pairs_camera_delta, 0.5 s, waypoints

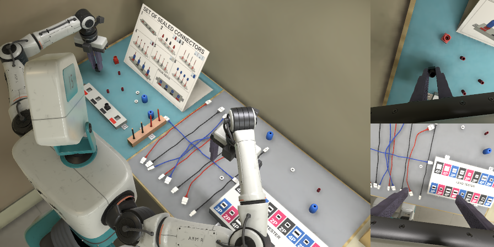R 140 141 1185, 0 58 81, 74 55 -39, 128. L -384 -250 1707, 0 58 81, 95 26 -18, 19. Base. Camera 1278, 0 -59 -81

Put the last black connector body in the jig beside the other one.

R: position x=+0 y=+0 z=+0 | L: position x=+10 y=+77 z=-81 rotation rx=+0.1 ry=+10.9 rz=+15.0 grip=-4 | base forward=+0 left=+0 turn_left=+0.0
